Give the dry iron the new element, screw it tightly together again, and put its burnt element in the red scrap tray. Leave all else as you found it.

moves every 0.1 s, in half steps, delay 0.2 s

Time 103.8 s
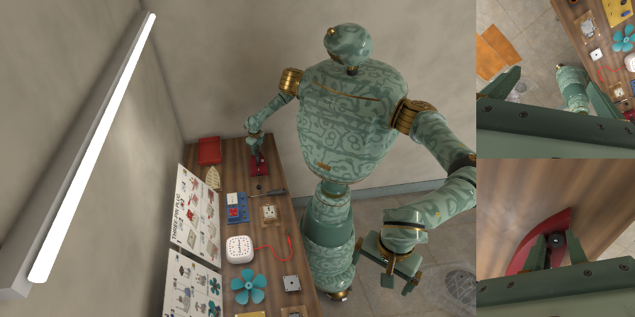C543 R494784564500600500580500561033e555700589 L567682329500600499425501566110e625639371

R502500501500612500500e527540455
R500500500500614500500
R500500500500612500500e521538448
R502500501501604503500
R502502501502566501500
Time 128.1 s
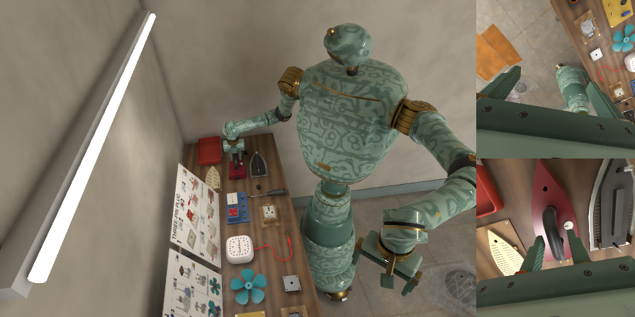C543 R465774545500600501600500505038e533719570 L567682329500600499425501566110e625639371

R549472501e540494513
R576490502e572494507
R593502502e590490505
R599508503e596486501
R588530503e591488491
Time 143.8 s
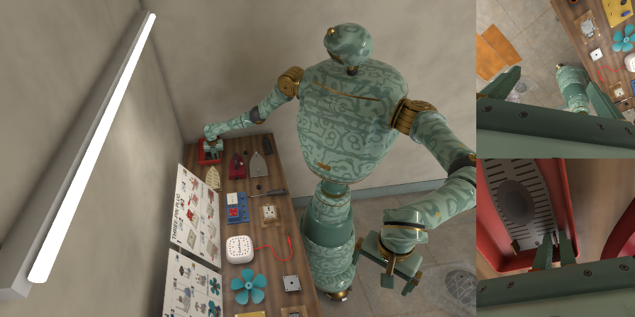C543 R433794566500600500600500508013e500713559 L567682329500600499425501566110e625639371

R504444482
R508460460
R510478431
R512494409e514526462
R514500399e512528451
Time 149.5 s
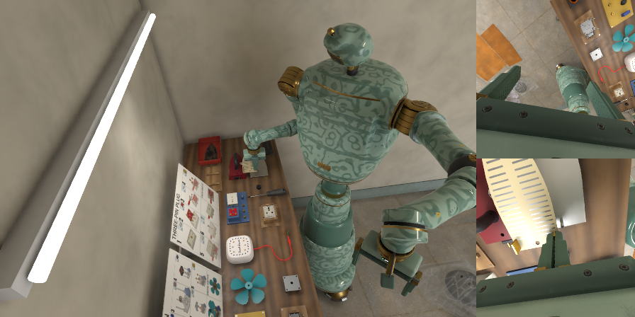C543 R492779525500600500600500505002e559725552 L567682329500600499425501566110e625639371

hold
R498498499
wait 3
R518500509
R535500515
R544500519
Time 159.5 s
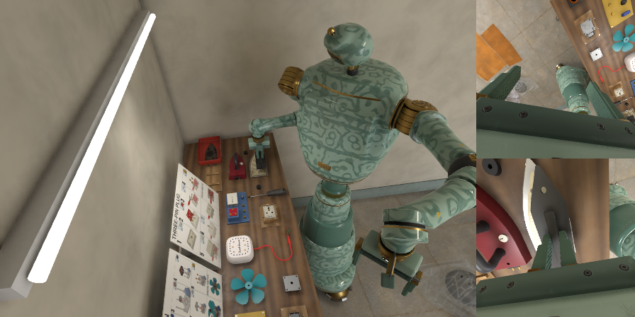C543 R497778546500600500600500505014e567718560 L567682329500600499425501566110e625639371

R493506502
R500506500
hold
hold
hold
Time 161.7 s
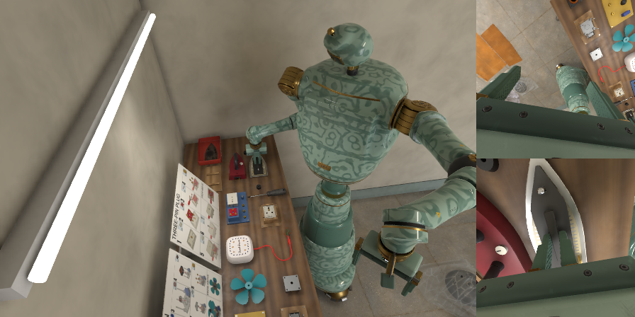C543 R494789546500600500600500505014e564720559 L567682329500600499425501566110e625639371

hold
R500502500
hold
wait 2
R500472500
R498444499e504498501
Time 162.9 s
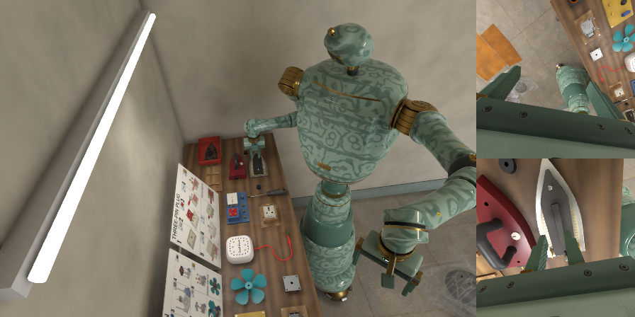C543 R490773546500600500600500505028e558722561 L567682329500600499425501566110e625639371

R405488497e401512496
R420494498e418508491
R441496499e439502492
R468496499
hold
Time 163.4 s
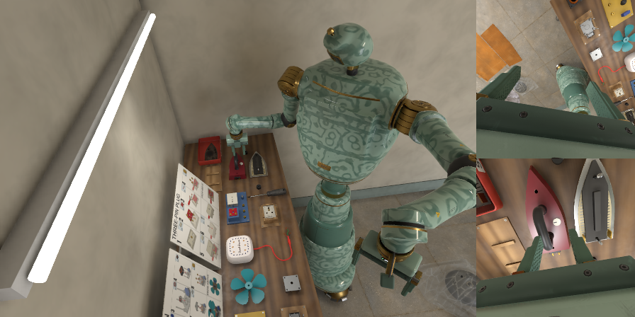C543 R467768545500600500600500505044e535724560 L567682329500600499425501566110e625639371

R500500500500500500500
R502500501
hold
hold
hold
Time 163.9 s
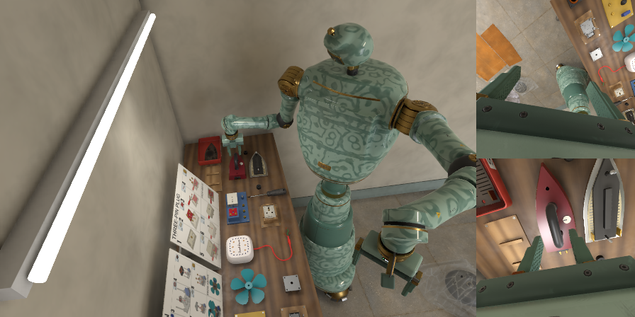C543 R464768545500600500600500505044e534724560 L567682329500600499425501566110e625639371

R502500501
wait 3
R500526500
R498550499500502500500
R498554499
R500544500
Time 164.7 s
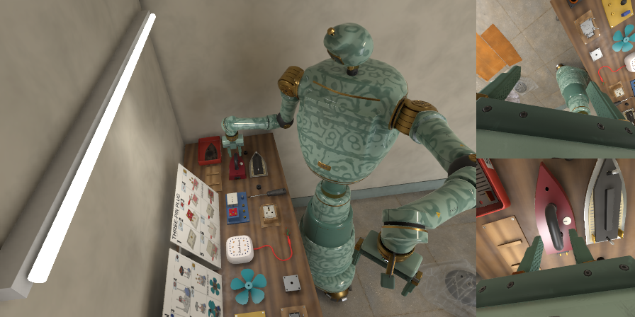C543 R464774545500600501600499505044e535725559 L567682329500600499425501566110e625639371

R502524501
hold
hold
R499500502499500502460
R499500502500500500460
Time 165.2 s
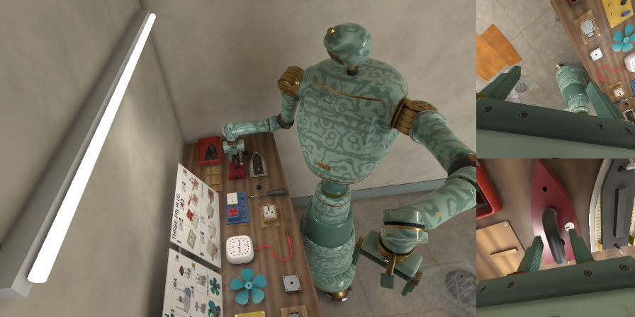C543 R464780545500600501600500504044e535725559 L567682329500600499425501566110e625639371

R500498500500500500464
hold
hold
hold
hold
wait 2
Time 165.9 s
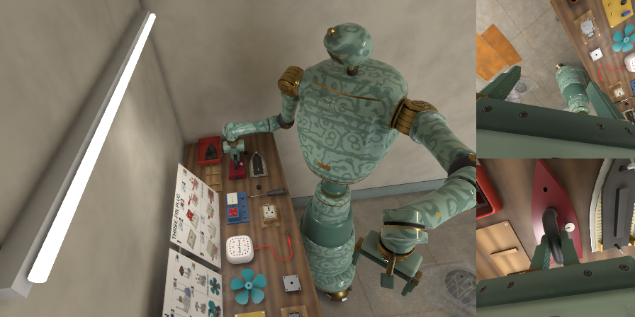C543 R464780545500600500600500504018e535725559 L567682329500600499425501566110e625639371

R500496500
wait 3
R500478500
R502454501e499502497
R510436502
R523430502
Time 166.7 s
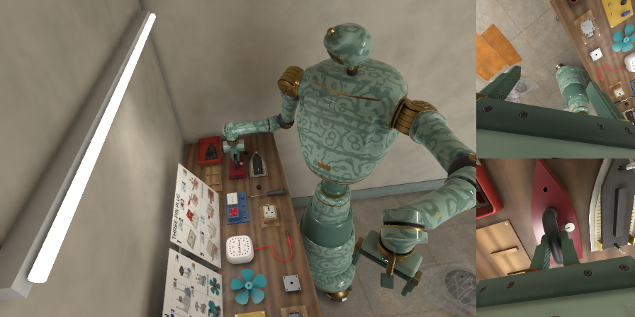C543 R464776545500600500600500504018e535725559 L567682329500600499425501566110e625639371

R553448507
R581476511e575492511
R588494509e584492503
R574498508e572490501
R541500504
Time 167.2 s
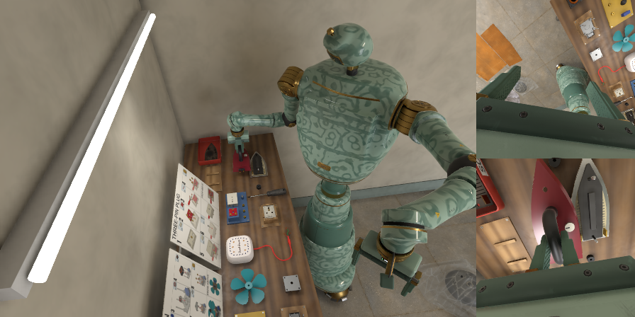C543 R477764547499600500600501504018e549723561 L567682329500600499425501566110e625639371

hold
hold
R500500500
R504498500500498500500
R522500498
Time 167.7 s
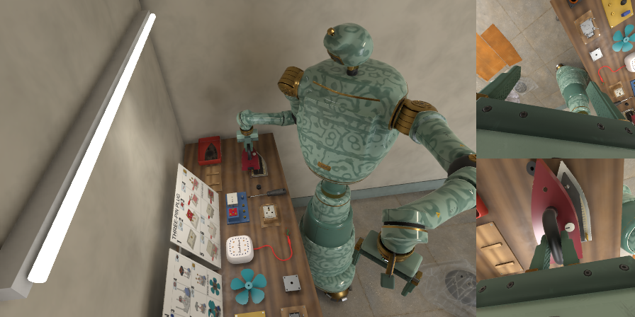C543 R484765547500600500600500504018e554722562 L567682329500600499425501566110e625639371

R540502496500500500500
R548506497
R544510497
R526522499
R509534499e514502486
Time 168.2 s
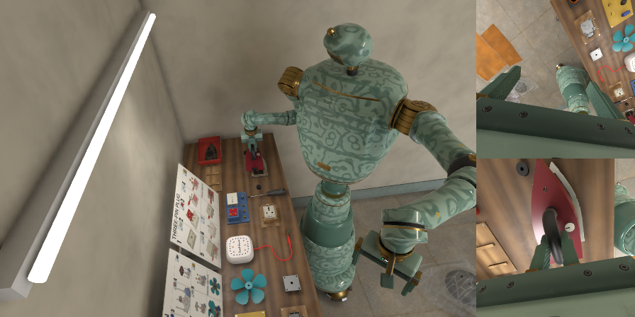C543 R492766547500600500600500504018e563720560 L567682329500600499425501566110e625639371

R502534501e505504487
R502526501
R502516501500502500500
R502512501
R500506500
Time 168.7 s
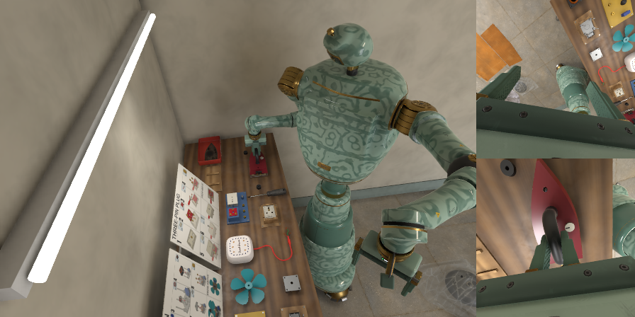C543 R494773546500600500600500504018e566721558 L567682329500600499425501566110e625639371

hold
hold
hold
R500504500
R498510499
R498512499
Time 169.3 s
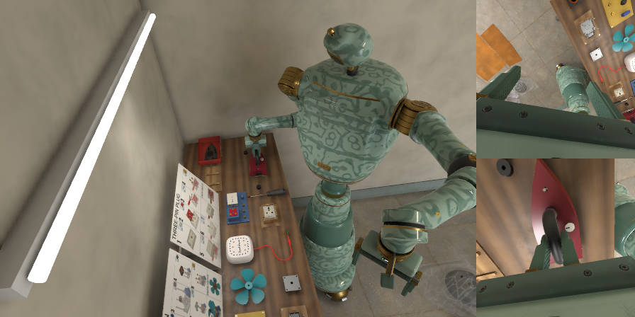C543 R494775546500600500600500504018e566721558 L567682329500600499425501566110e625639371

R499510502
hold
R502506501
hold
hold
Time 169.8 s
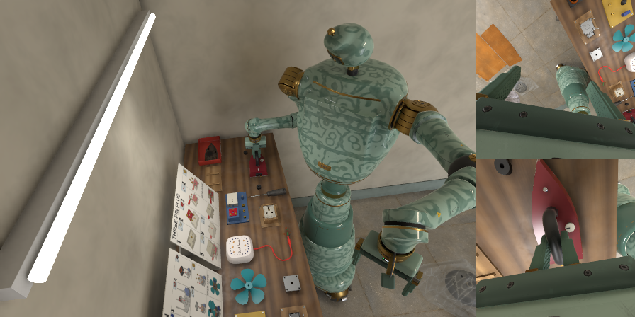C543 R494777546500600500600500504018e565721558 L567682329500600499425501566110e625639371

R501502503
R503500503
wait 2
R502502501
R502504501
hold
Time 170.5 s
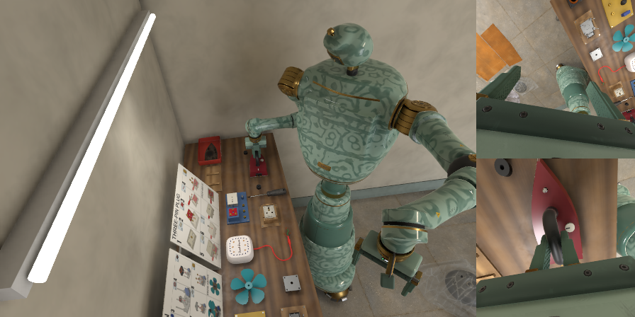C543 R494777547500600500600500504018e566721558 L567682329500600499425501566110e625639371

hold
R501504503499500497520
hold
hold
hold
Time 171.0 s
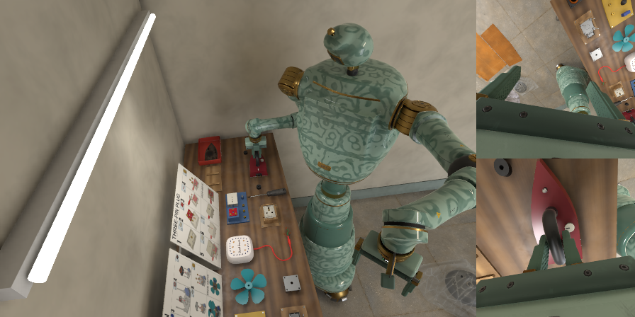C543 R495778547500600501600500504038e565721558 L567682329500600499425501566110e625639371

hold
hold
R500470500499496502500
R500444500499490502500e499496508
R495442507500488500500e491496514
R490452515501488498500
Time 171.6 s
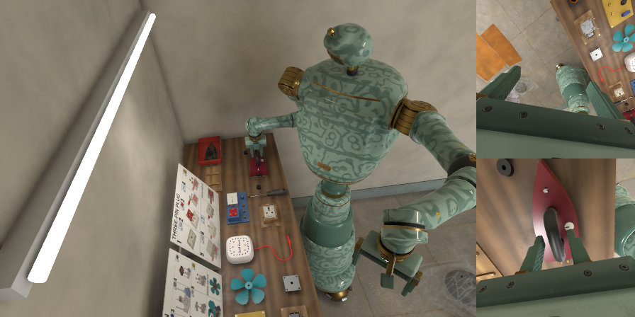C543 R494772547500600500600500507038e566720559 L567682329500600499425501566110e625639371

R475470540500486500500
R461488565500484500500
R453498581498484499500e459488542
R451502586498482499500e457490535
R453518581500480500500e459494525
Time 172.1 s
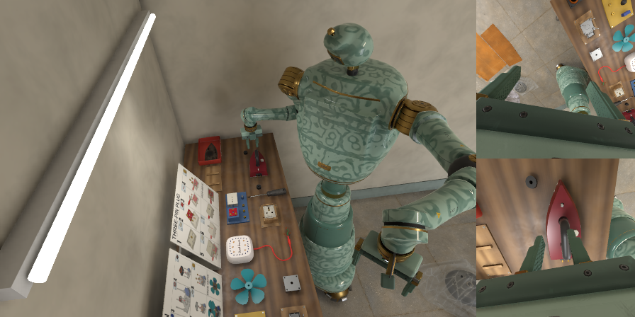C543 R486766562500600500598500522038e558717569 L567682329500600499425501566110e625639371

R458538572502478501500e463498514
R470564553500478500500e472506496
R482582532500480500500e480512486
R493582514501482503500e489514483
R499564504501486503500e495512485
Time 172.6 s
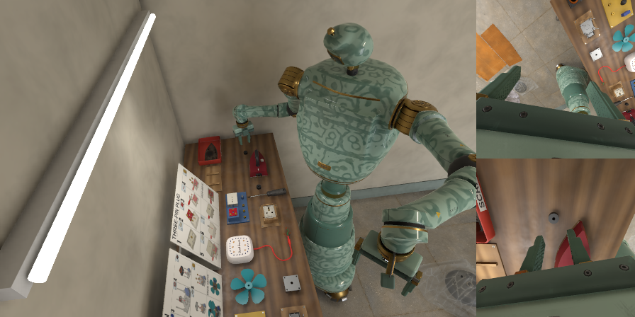C543 R477778576501600499592499539038e548717571 L567682329500600499425501566110e625639371

R503536499
hold
hold
hold
hold
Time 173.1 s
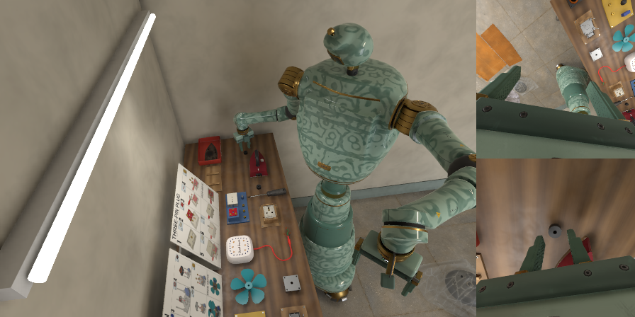C543 R477787576500600500589500545038e548719570 L567682329500600499425501566110e625639371

hold
R500502500
R501502498
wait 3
R499516502
R499532502
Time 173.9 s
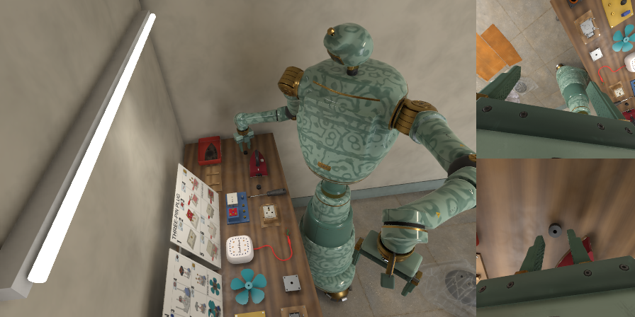C543 R477787576500600500589500545038e548719569 L567682329500600499425501566110e625639371

R497536501
R499528502502500501500
R500516500
hold
hold
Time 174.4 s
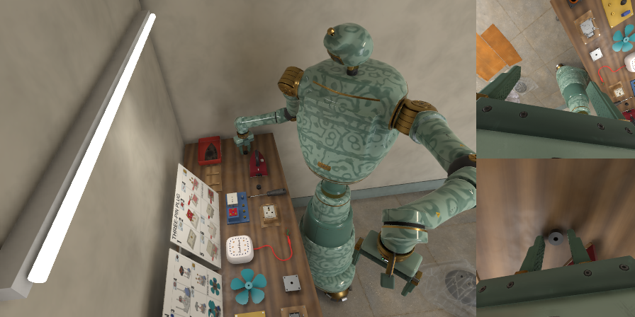C543 R477795576500600500589500545038e546720568 L567682329500600499425501566110e625639371

R501498503500500500462
hold
R500500500
hold
hold
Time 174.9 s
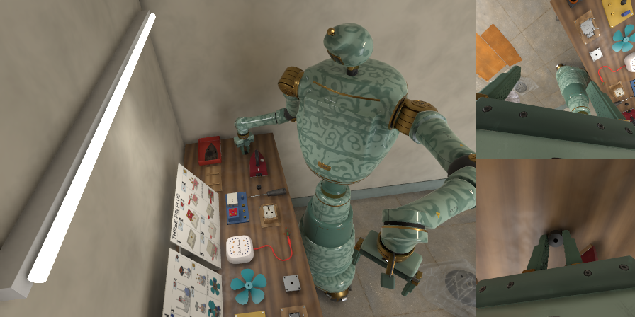C543 R477795576500600501589500545024e546720568 L567682329500600499425501566110e625639371

hold
R500476500500496500500
R500448500500490500500
R500422500500482500500e513484524
R501406498498476499500e510478529
R509402493499474497500e515472535
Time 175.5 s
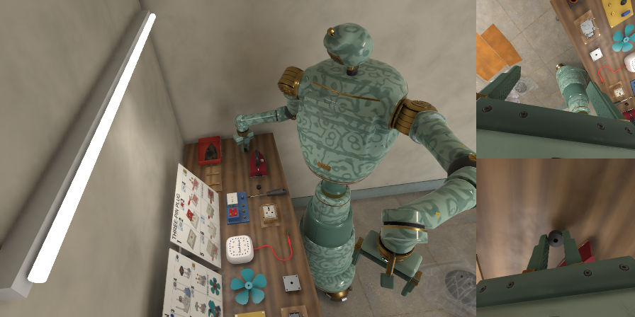C543 R477785576500600501586500551024e548718571 L567682329500600499425501566110e625639371

R521410484501470498500e521468535
R543438469501470498500e541474522
R564468453499472497500e559482503
R567492452498476499500e560492488
R558508459498482499500e552498481
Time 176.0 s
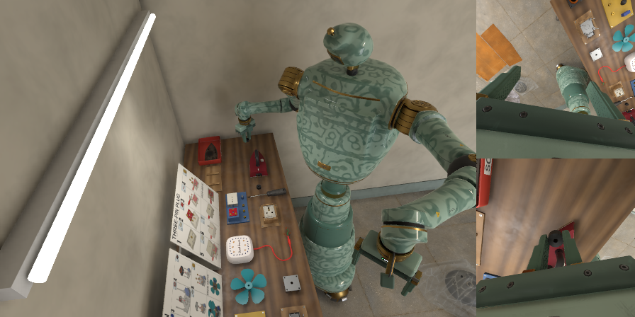C543 R485766570500600501570500571024e557711577 L567682329500600499425501566110e625639371

R535528475499490497500e532506478
R514540490501496498500
R503530499500498500500
hold
hold
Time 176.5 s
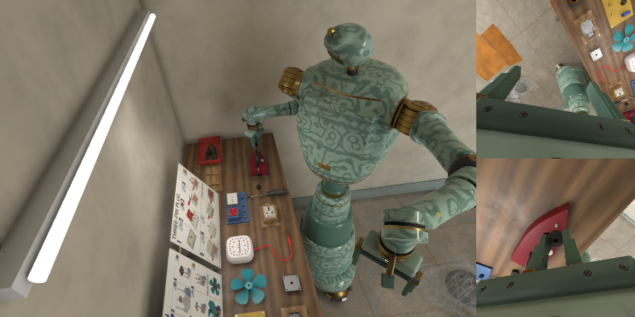C543 R493772564500600500563500577024e565713572 L567682329500600499425501566110e625639371

hold
hold
hold
R499500502
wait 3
R499524502
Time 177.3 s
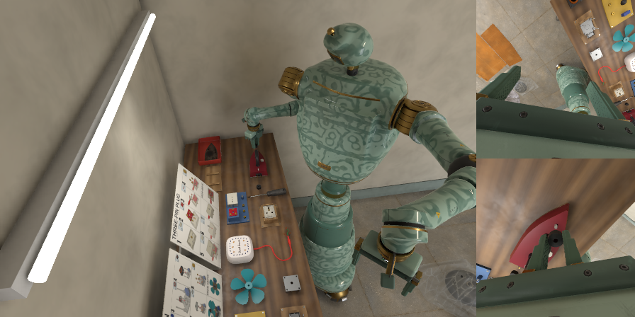C543 R493772564500600500563500577024e565713572 L567682329500600499425501566110e625639371

R501548503
R502548501
R500534500e500512483
R500526500
R502520501500502500500
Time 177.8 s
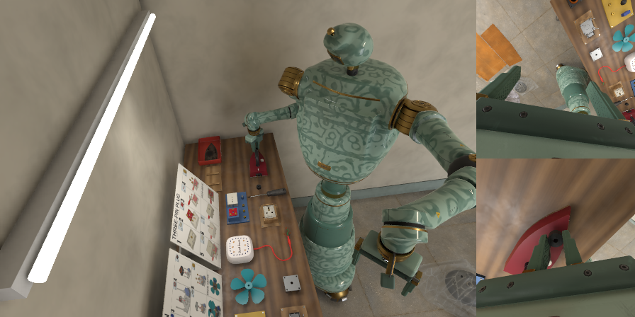C543 R493781564500600500563500578024e564715569 L567682329500600499425501566110e625639371

R502512501
hold
hold
R500502500500546500500e502516473
R500502500499592502500
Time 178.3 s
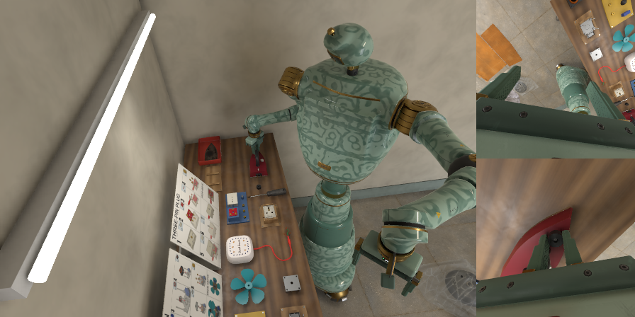C543 R493784564500600500566500575024e564716568 L567682329500600499425501566110e625639371

R500502500501612503500e501534434
R500502500501614503500
R500502500499616502500e495524445
R500502500499614502500e497510473
R500502500501614503500e499506487
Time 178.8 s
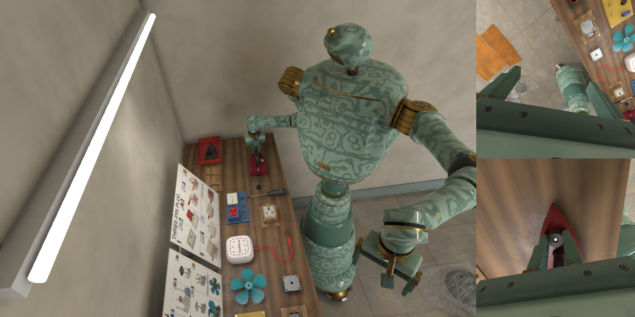C543 R493784564500600500600500493024e564723553 L567682329500600499425501566110e625639371

R500502500501606503500e500504489
R498502499499568502500
R498502499500518500510
R498502499500460500500
R497502501500412500500
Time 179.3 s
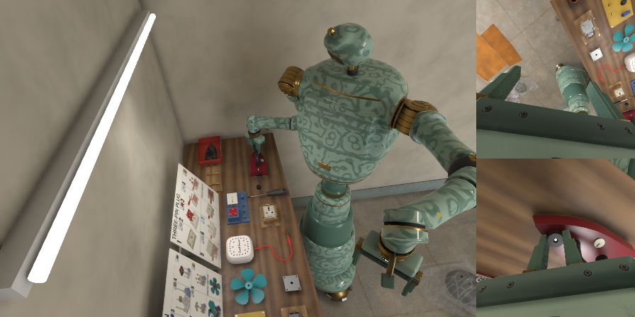C543 R493784564501600500572500431026e563724551 L567682329500600499425501566110e625639371

R499498502500390500500
R500498500500388500500e501466566
R500498500498388499500
R499498502498388499500e491466559
R499500502498388499500
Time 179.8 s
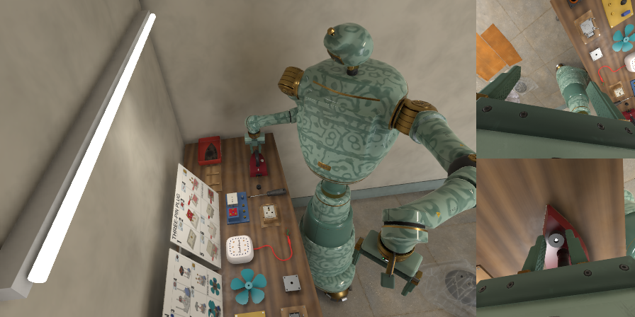C543 R493784564500600501599500517034e564716568 L567682329500600499425501566110e625639371

R498500499498396499500e484466549
R500498500501434498500
R500498500500484500478
R500498500499542502500e510516478
R500500500499588502500
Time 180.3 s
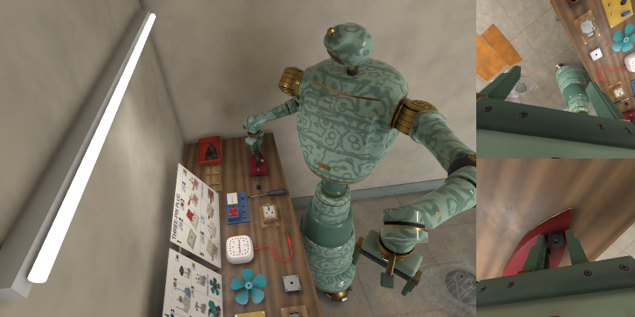C543 R493784564500600500568500573023e561709578 L567682329500600499425501566110e625639371

R500500500499610502500e514536444
R501500498501614503500
R501500498501614503500e509536435
R499500497499614502500
R499500497499614502500e500534430
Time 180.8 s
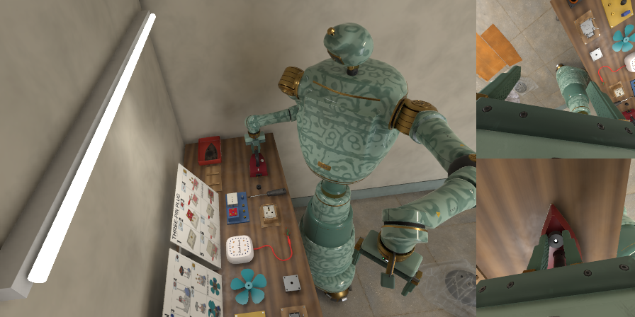C543 R493784564501600501600499493023e564718564 L567682329500600499425501566110e625639371

R499500497501608503500
R501500498501568503500
R498500499501518503510
R498500499500458500500
R498500499500412500500e505478551
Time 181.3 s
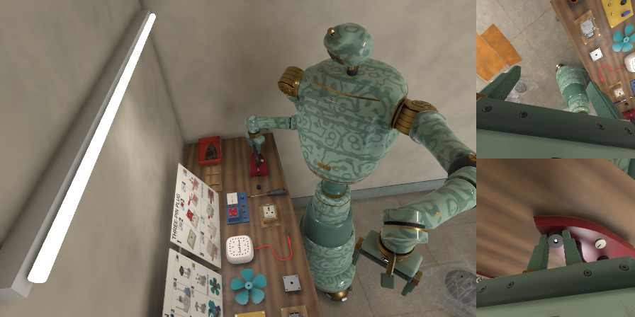C543 R493784564500600500572500430028e564723552 L567682329500600499425501566110e625639371

R501500503500392500500
R499498502500388500500e501468562
R500498500499386497500
R500500500499388497500e491466559
R499500502498388499500
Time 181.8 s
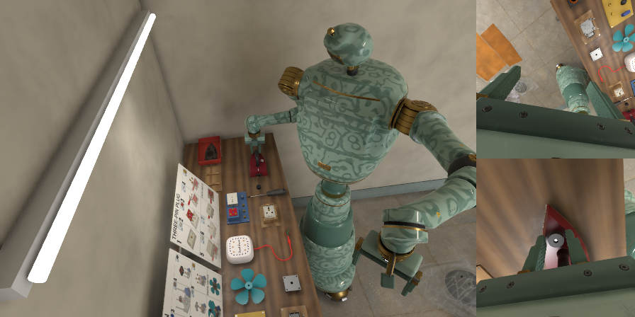C543 R493784564500600501596499527033e564716568 L567682329500600499425501566110e625639371

R499498502498396499500e486466550
R500498500500432500500
R500500500500482500479
R500500500499544502500
R500500500499590502500e515530454
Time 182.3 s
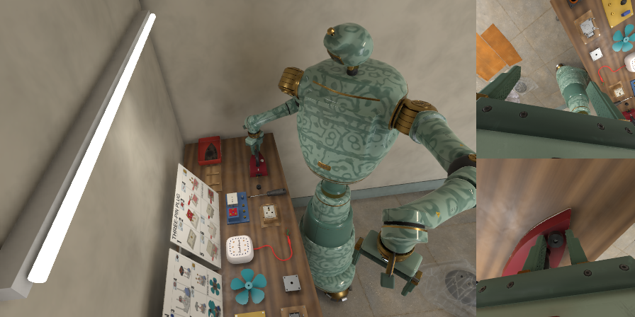C543 R493784564500600500565500576023e561709578 L567682329500600499425501566110e625639371

R500500500499610502500
R500500500499614502500e512538438
R500500500499614502500
R500500500501614503500e505536434
R500500500501614503500
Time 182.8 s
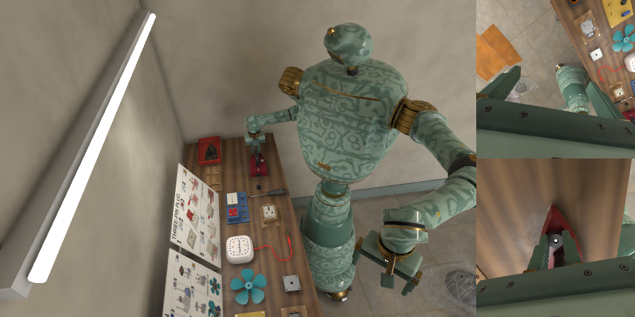C543 R493784564500600500600500492023e564718564 L567682329500600499425501566110e625639371

R501500498501604503500e495530432
R501500498502566501500
R498500499502516501511
R498500499500458500500
R498500499500412500500
